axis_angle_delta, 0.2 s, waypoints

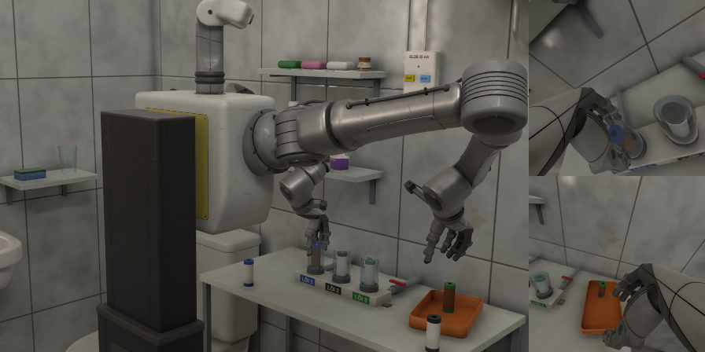R 454 -343 997, 7 38 -92, 99 -11 3, 58, tips 13 14 134, 25 88 135, 6 88 135, -11 88 132. L 555 113 885, 0 0 -100, -97 -24 0, 57, tips 13 -14 134, 25 -87 136, 7 -87 135, -11 -87 131. Base. Camera -858 -1099 1458, 69 70 -19, 71 -70 1

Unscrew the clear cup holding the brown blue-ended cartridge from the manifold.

right position: 0.0 0.0 0.0; rotation: -0.76 -0.18 -0.62 0.6; gripper: 5.8; thumb: 0.0 0.0 0.0; index: 0.0 0.0 0.0; middle: 0.0 0.1 0.0; ring: 0.0 0.0 0.0
left position: 0.0 0.0 0.1; rotation: 0.00 0.00 -1.00 28.5; gripper: 5.6; thumb: 0.0 0.0 0.0; index: 0.0 -0.1 -0.1; middle: 0.0 0.1 0.0; ring: 0.0 0.0 0.0
base: 0.0 0.0 0.0
